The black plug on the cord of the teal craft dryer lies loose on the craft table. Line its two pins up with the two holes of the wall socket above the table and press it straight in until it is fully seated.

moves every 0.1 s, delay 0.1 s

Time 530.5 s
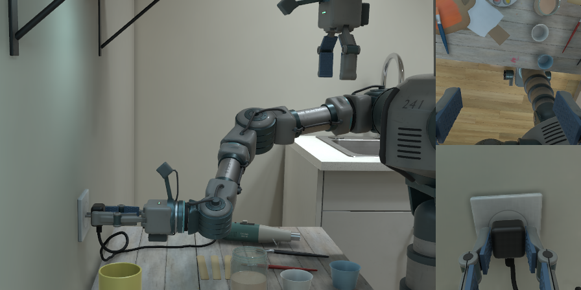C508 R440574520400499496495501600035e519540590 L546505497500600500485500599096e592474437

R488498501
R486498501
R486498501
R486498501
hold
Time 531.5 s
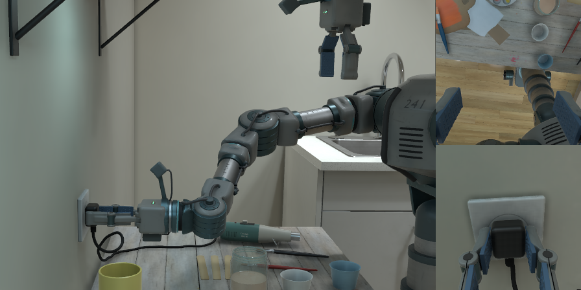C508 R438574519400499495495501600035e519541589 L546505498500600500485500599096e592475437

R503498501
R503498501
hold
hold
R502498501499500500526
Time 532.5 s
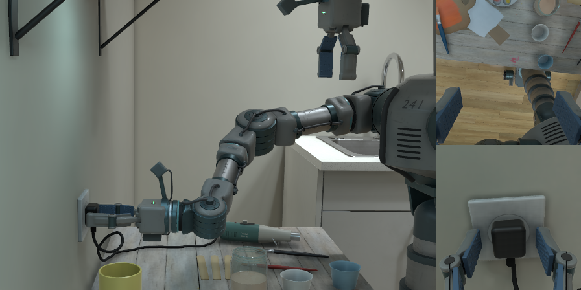C508 R438574519400499495495502600061e519541590 L545505497500600500485500599096e592474437

R506498502
R511497502e500497499
R518496502e499495502
R526495502e498495505
R532493503e497494506
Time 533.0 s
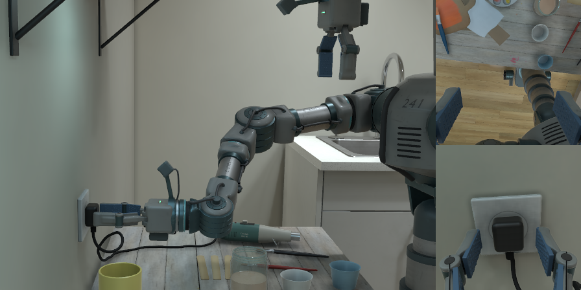C508 R442573520400499495495502600061e518539591 L545505497500600500485500599096e592474437

R534488503
R531486503
R525485502
R516487501
R509491501
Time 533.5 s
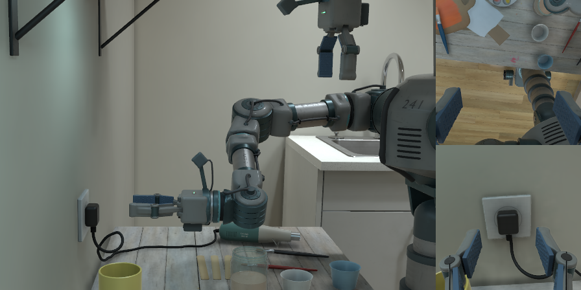C508 R459568521400500495495502600061e517534596 L545505497500600500485500599096e592474437

hold
hold
hold
hold
hold
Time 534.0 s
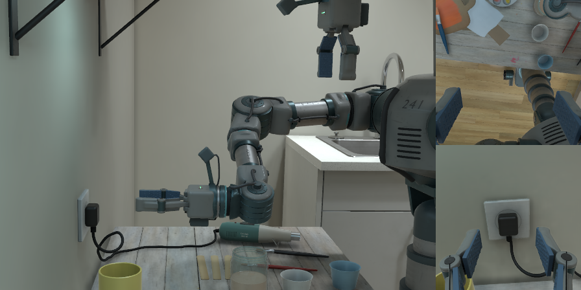C508 R460566521400499495495502600061e517533596 L545505497500600500485500599096e592474437

hold
hold
hold
hold
hold
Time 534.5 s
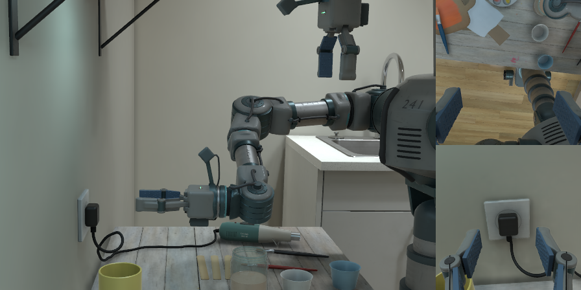C508 R460566521400499495495502600061e517533596 L545505497500600500485500599096e592474437

done
